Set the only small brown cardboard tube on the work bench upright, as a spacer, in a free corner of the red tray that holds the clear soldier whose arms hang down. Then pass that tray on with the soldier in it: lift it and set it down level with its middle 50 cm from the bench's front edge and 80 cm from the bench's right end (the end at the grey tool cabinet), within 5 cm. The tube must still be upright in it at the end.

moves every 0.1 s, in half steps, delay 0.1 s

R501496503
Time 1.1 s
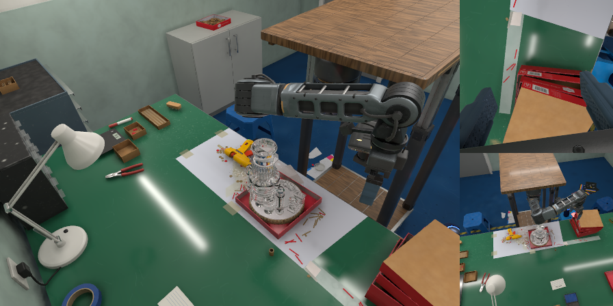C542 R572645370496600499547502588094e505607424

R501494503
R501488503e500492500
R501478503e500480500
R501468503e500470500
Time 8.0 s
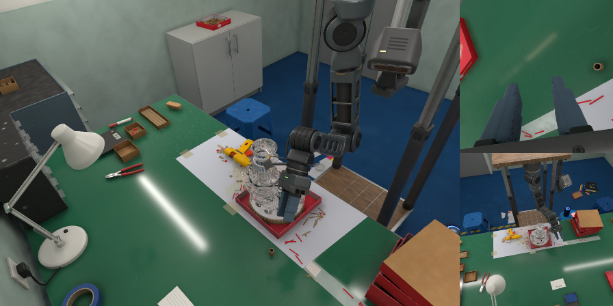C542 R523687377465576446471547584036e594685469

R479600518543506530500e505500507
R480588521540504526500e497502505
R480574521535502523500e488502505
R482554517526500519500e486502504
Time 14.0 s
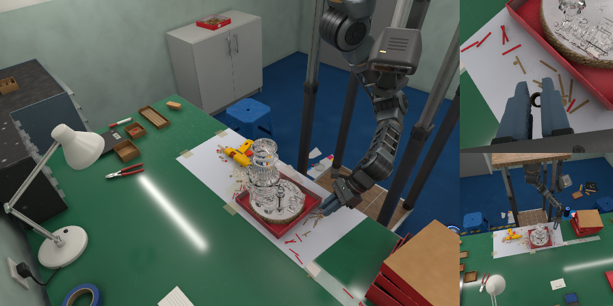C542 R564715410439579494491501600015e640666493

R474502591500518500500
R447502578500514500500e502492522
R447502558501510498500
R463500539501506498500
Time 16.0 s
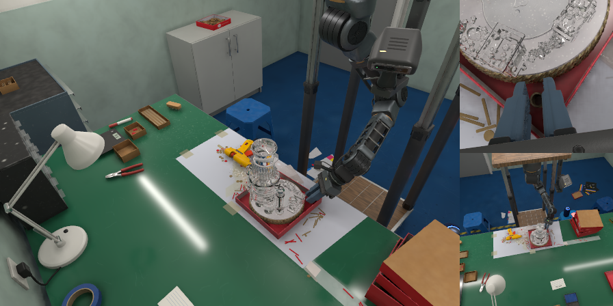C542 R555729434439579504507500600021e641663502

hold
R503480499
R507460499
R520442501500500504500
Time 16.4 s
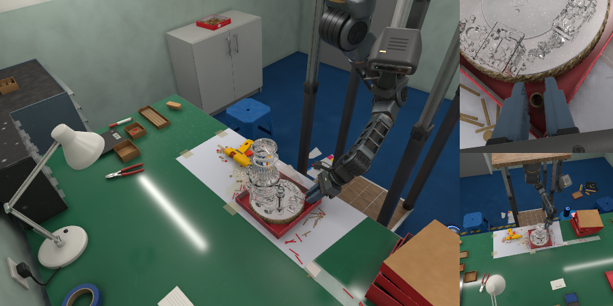C542 R555727433439579504507500600021e641662503

R527438505497502505500
R519456519487508500500
R500478534477514492500e521470529
R487494541470518488500e514474530
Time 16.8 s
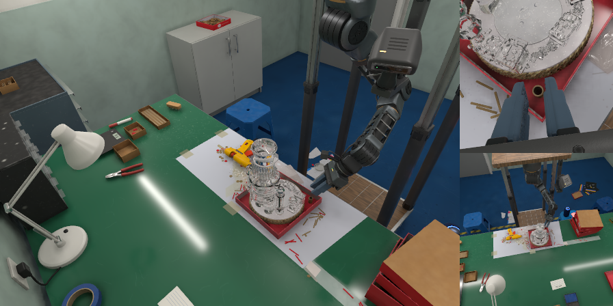C542 R559717436439579502511507599021e646656508

R483500541468518488540e508480532
R481502540469518486540
R482500538469518486540
R481500531468518488540
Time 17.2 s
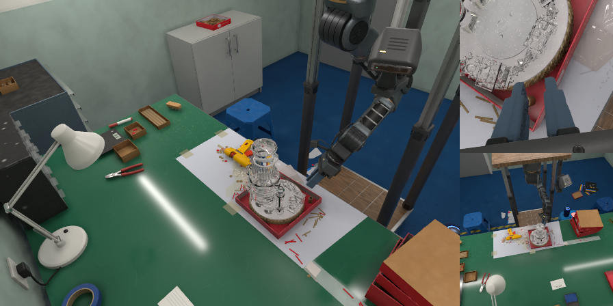C542 R555717444446584491526527593021e646653515

R483500527471518487540
R482500525471518487540
R482498522469520486540
R482500522469520486540
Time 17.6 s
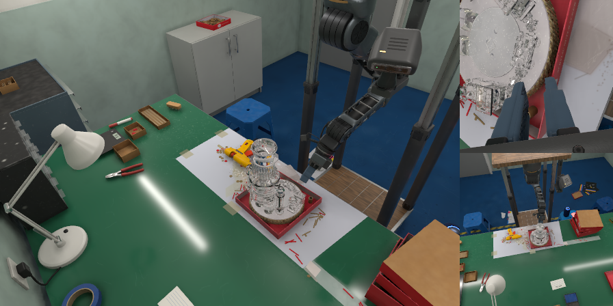C542 R551718450452585478541543580028e644652521

R482500520471518487540
R482498520470516488540
R483498518472516489534
R487498516480512491500e493494517
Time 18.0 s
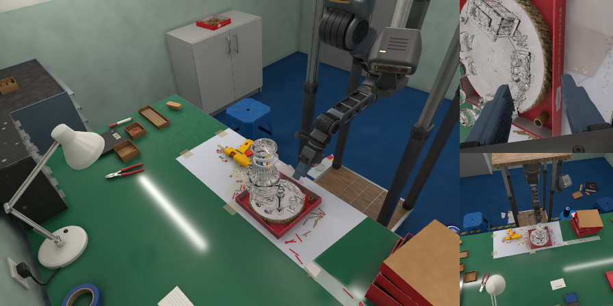C542 R547718454456583466555555563064e641650528

R493498510488508493500e496496507
R497498505493504496500
R499498502
hold
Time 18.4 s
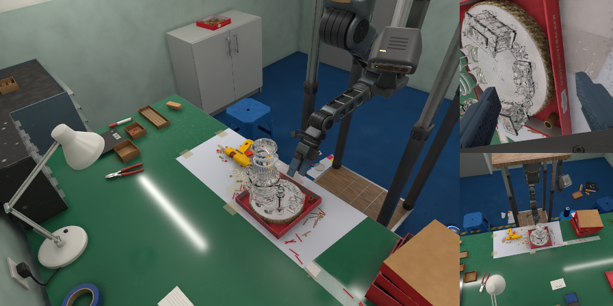C542 R545718455458582461560557555085e640650529

hold
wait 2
R502500501
hold
hold
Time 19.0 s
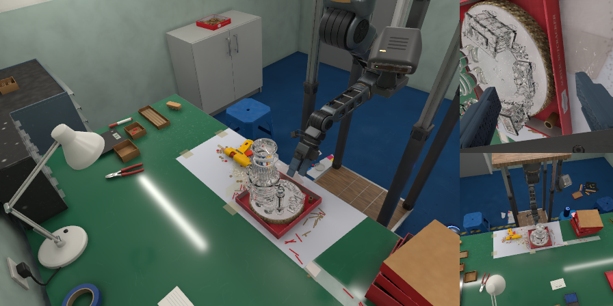C542 R545718455458582461560557555085e640650529

hold
R496502495504500497500
R490506490507500495500
R484512483510500490500
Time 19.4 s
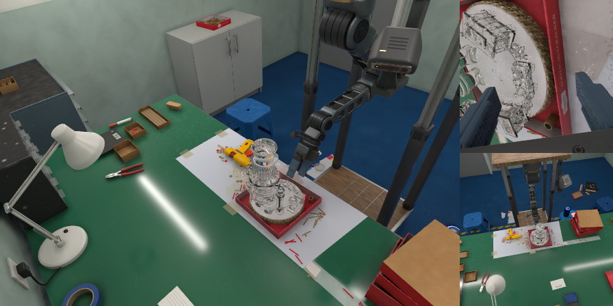C542 R544719454460584463561555557085e639653527

R481516481512502486500
R482522483511502488500
R486528488509500491500
R492528494506500494500
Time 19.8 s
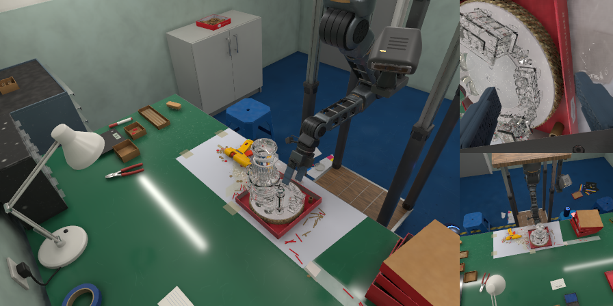C542 R541724450467589470566545560085e632662521

R496522495505500496500
R498512499
hold
hold
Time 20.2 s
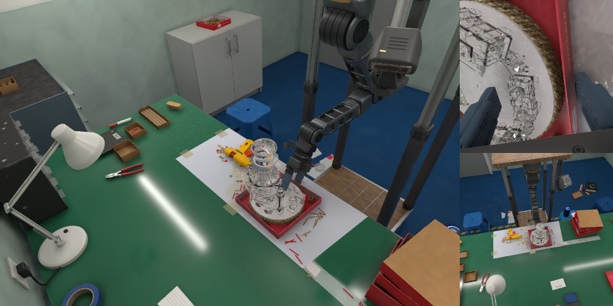C542 R540728450468591472567542561085e630664519

hold
R504498502500498500474
R504500505
R504500505e505498498
R504500502498500499500e505500496
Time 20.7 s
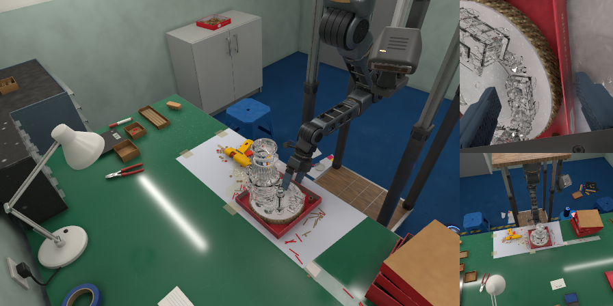C542 R540728450469591472566542562080e630664519

R502498501
hold
R510498507
R518498517
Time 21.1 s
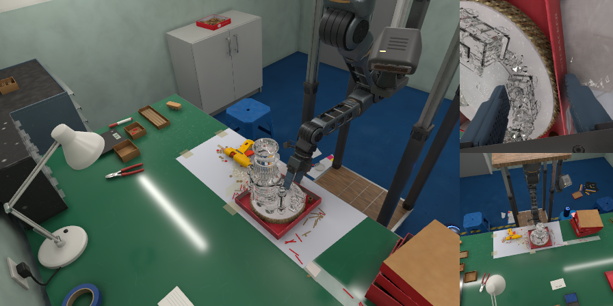C542 R541728450469591471567542561063e630664519

R534500530
R546500538500500500506
R553500544
R559500547e547438532
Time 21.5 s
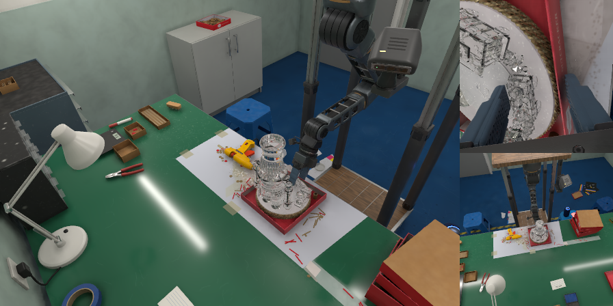C542 R549728457469590471567543561063e638655526

R561500551e548432530
R561500551
R560500550
R560500550
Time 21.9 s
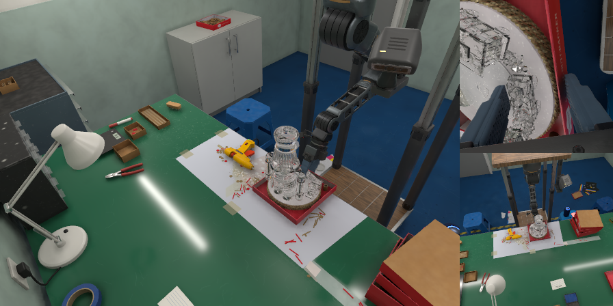C542 R561728467469590471567543561063e646640533

R555500545
R548502542
R536502530e519460508
R526502523e514472503
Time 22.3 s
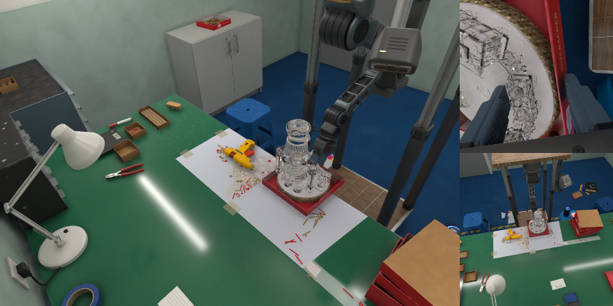C542 R571728475469590471566543561062e651628538

R516502513e507486499
Re502496501
hold
hold
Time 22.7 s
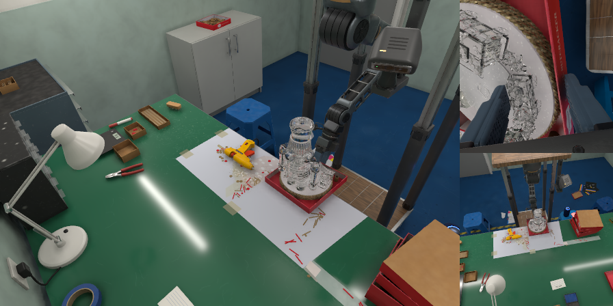C542 R572728476469590471567543561062e652627538

R503502504501500498532
hold
hold
hold
hold
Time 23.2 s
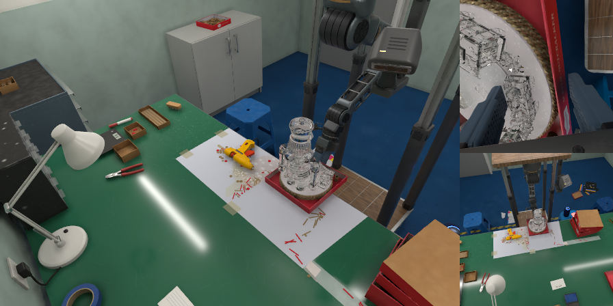C542 R573728477469591471567542561079e651627538

R500496500
hold
hold
R502498501499500502500
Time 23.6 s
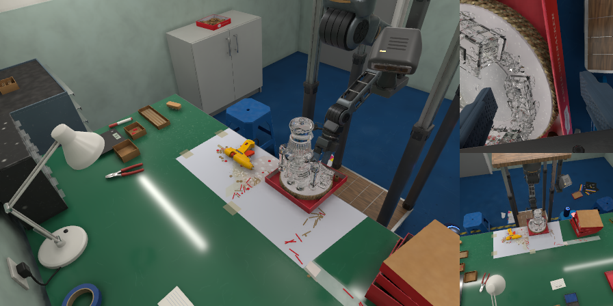C542 R573728477469591471567542561094e651627538

R500500500497500505500
R501502498493500510500
R501504498485500515500
R501506498480500521500
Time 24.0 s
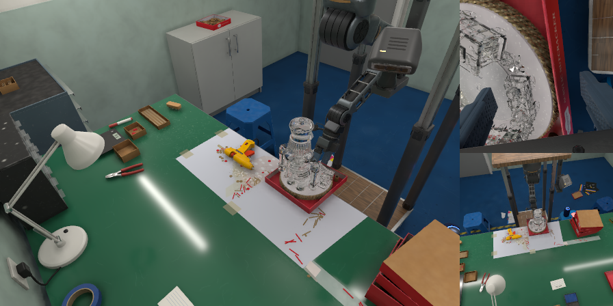C542 R573729476465588468565548560094e651625539

R499506497478500524500
R502506496477500526500
R499504497476500528500
R497502496476500528500
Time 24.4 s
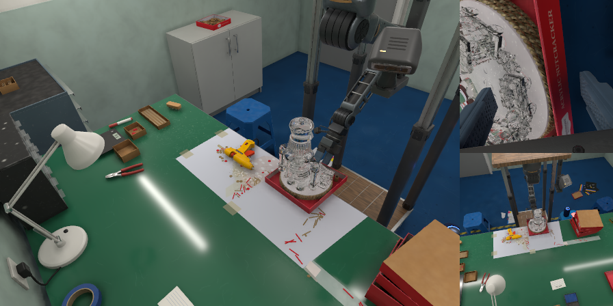C542 R573730475450574454554567550094e648624543

R494500494476500528500
R494498494475500525500
R492496494475500525500
R492496494474500527500
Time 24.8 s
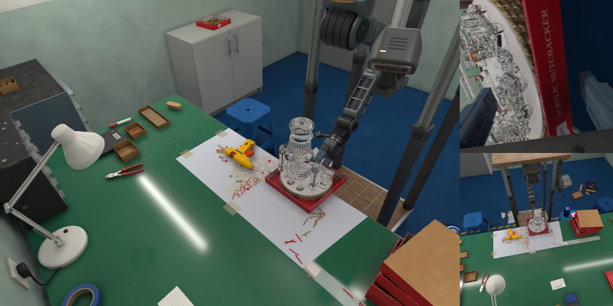C542 R571731474438554443539584536094e644628546

R491496491476500528500e470542500
R491494491477500526500e471542498
R490490490475500525500e472544492
R486486488474500527500
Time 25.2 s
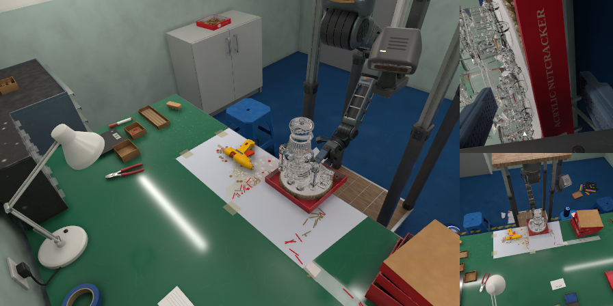C542 R569730472430530435521596520094e638637545

R486486488477500526500
R486488488479500523500
R491490491484500517500
R494494494490500510460
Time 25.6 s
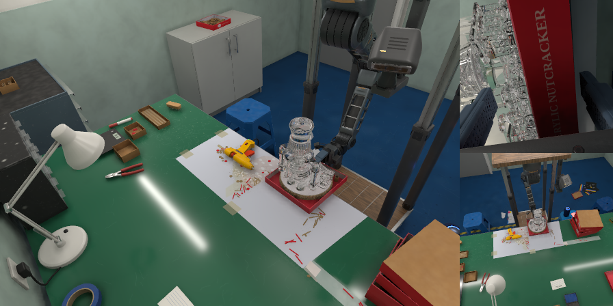C542 R566728470427506432504600504094e634646541

R495496497494500506460
R495498497498500504460
R496498498500500500460
R500498500500500500460
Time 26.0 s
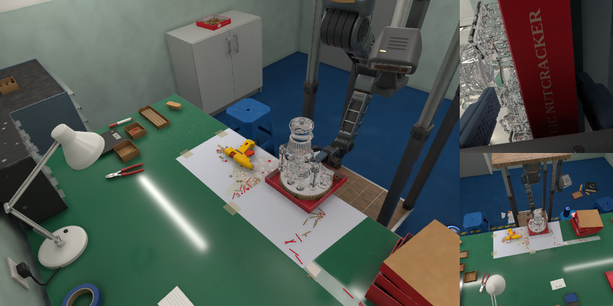C542 R565728469427500432500600500078e633648540

R500502500501500498460
R500504500503500499460
R500494500502500501460
R500480500499500502460
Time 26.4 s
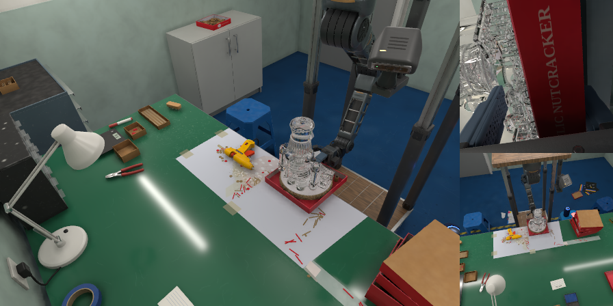C542 R565726469427500432500600500068e633647541

R500464500497500505500
R498450499494500508500
R494444494
R490446490491500509500
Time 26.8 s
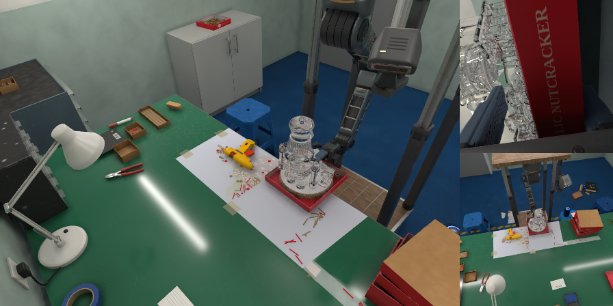C542 R565720468427500432500600500068e636642543

R490454490e498492508
R492464494
R496478498494500506500
hold
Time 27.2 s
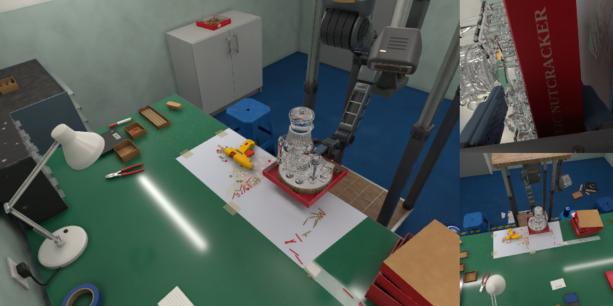C542 R563713466427498432499600499068e636639545

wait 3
R500492500
hold
R496492500
R487492500
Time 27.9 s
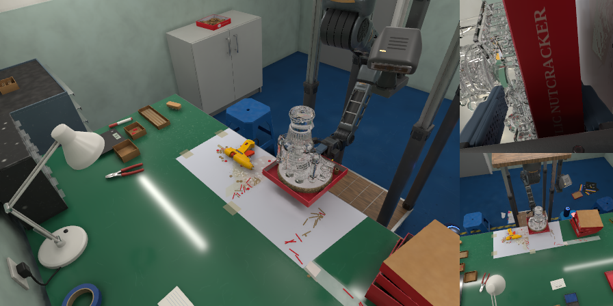C542 R563713466427498432498600499068e636640545

R474490498
R460490494
R446490494
R436488493
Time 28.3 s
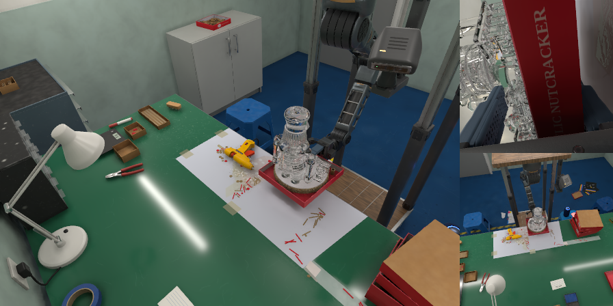C542 R556712465427498432498600499068e633642545

R425484492494502506500
R414484491e459536501
R405484490
R402484488
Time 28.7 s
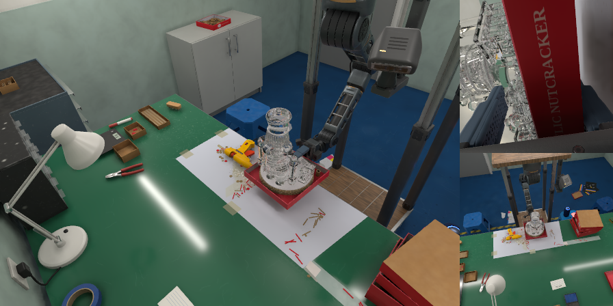C542 R539711463426498433498600499068e625648545

R402484488
R402484488495502504500
R404484489
R404484489e437540491
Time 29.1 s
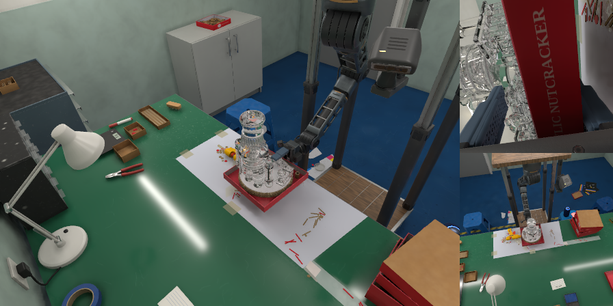C542 R518709461426498433499600499068e615656544

R404484489e432538491
R404484489494502506500e432538487
R404484489
R404484489
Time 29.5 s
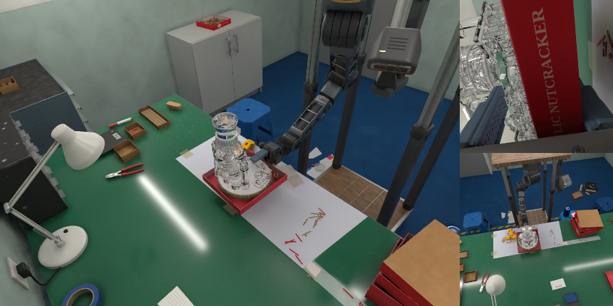C542 R497708458425498434499600498068e601664542

R403484491
R404484489496502507500
R404484489
R405484490
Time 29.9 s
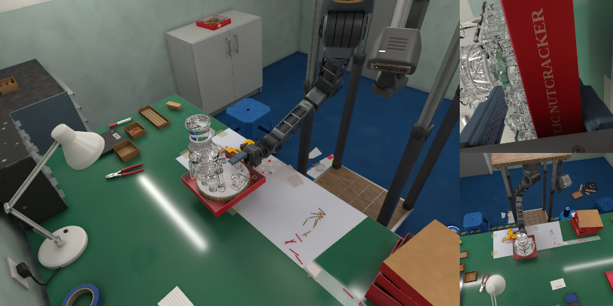C542 R476706456425498434498600499068e586669539

R404486492
R407486491495502504500e419512477
R412488491
R422490493
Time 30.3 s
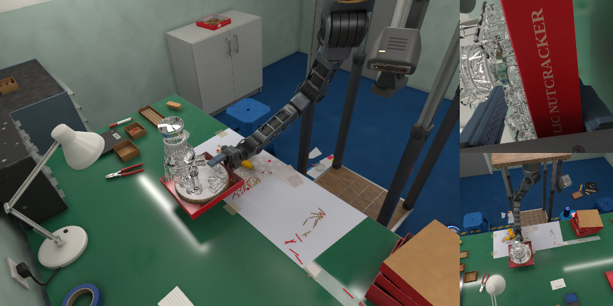C542 R456705453424498435499600499068e569671535

R434498492497500505500
R448506488498500504500
R459512487498502504500
R468518488499502502500
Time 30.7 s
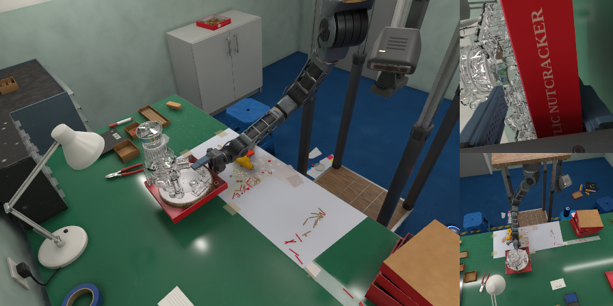C542 R442706450424500435500600500068e557672530

R473522488499500502500
R476526485499500502500
R479526484499500502500
R482528483500500500500
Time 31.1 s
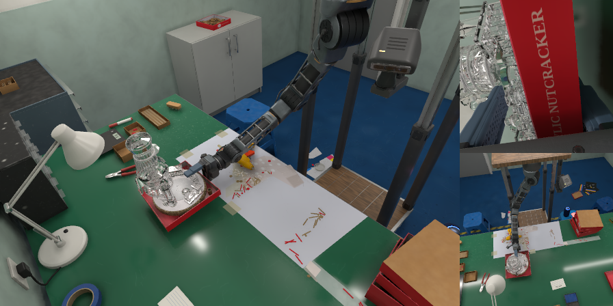C542 R436713447424503435502600502068e551673525

R483526484502500501500
R487522486503500499500
R489514492504500497500
R495506497505500496500
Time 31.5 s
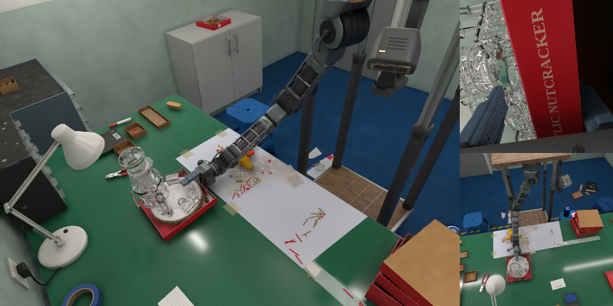C542 R432719443424509435507600505068e546673521

R498506499509500496500
R501508498512500495500
R499506497510500494500
hold
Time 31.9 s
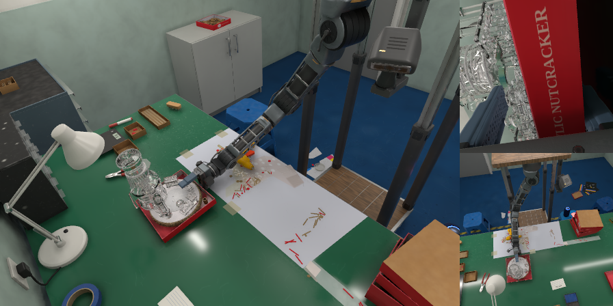C542 R431720443425511435509599507068e545673521

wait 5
R500504500507500495526
hold
hold
hold
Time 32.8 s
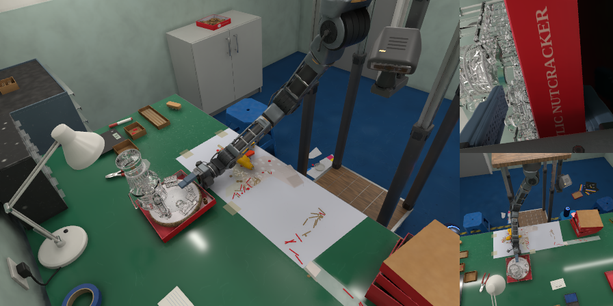C542 R431720443425512435509599507068e544673521

hold
hold
hold
R504510502
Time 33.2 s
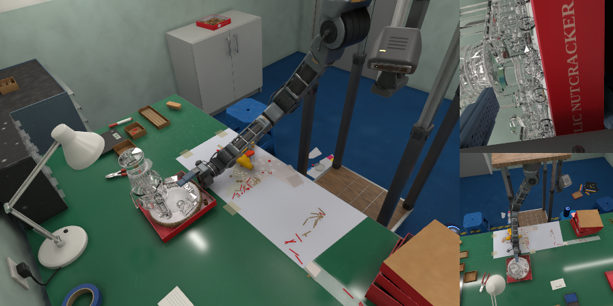C542 R431719442425513435510599509092e544672522

R504508502505500496500
R505508503508500493500
R508506506510500490500
R512506511514500482500
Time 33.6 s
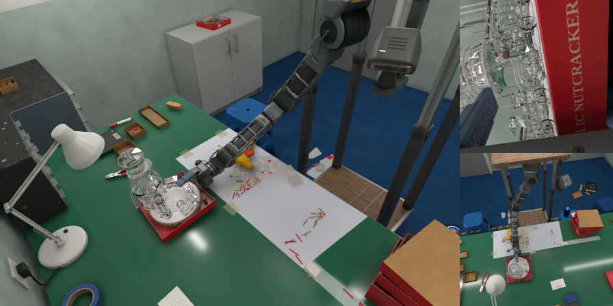C542 R430720442425517436512599511093e544672523

R517506516518500478500
R523506521521500477500
R525506525522500476500
R527508526522500476500
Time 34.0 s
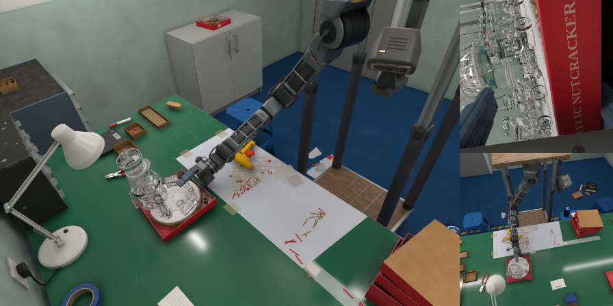C542 R433720444428532438524595521093e542667531

R526510523523500474500
R523512521523500474500e469462533
R520514518524500472500e461460527
R517514516524500472500
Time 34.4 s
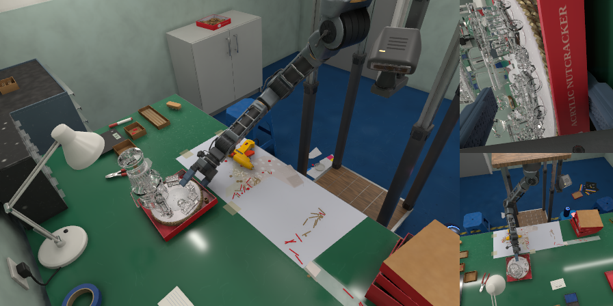C542 R437721447434551444539586533092e537660538

R515516515524500472500
R515516515523500474500
R515516515521500477500
R515514515518500480500
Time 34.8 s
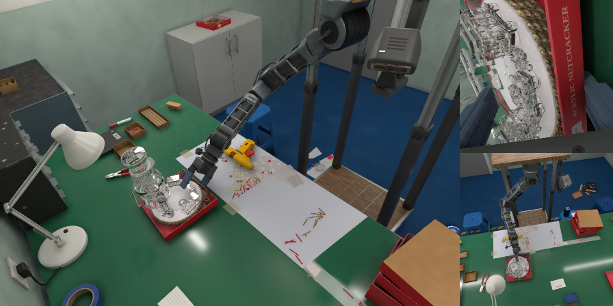C542 R438723448443566451550575543092e529653539

R517512516514502482500
R518512517512502486500
R520510518511500488500
R524510519
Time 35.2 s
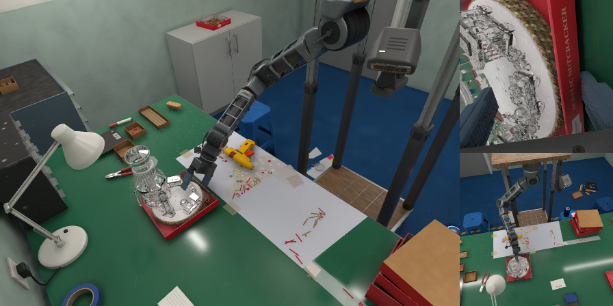C542 R440724450450575457557566549092e522647540

R523506521
R523500521
R522488518
R520466518500502500500
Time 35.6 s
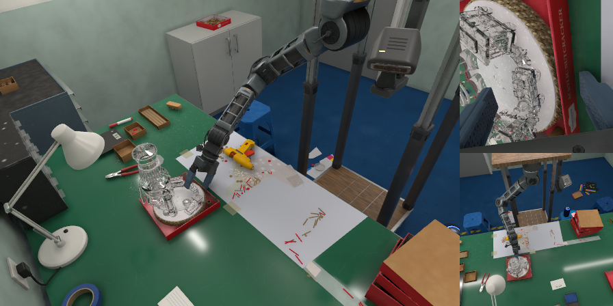C542 R443724453452577459559563551094e525646543

R522444518
R532430529495500504500
R542428536494500508500
R546436538494500508500
